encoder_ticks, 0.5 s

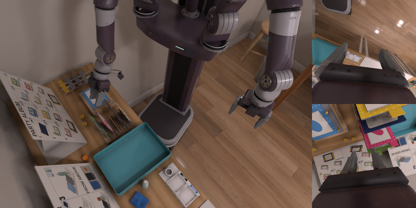R joints -11 47 10 108 27 -14 3, 532 -120 998, 47 -2 -88, 31 94 14, 43. L joints 48 13 31 100 0 37 -48, 302 453 1110, 0 0 -100, 0 100 0, 94. Torso joints 860. Base. Camera 828 361 1765, -48 -27 -83, -56 82 6
1921,2584,2165,3272,2357,1891,2086,43,2590,2191,2396,3190,2048,2464,1506,94,860,0,0,2048

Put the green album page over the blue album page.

1804,2716,2062,3197,2760,1752,1737,43,2590,2189,2396,3192,2048,2463,1506,94,860,0,0,2048
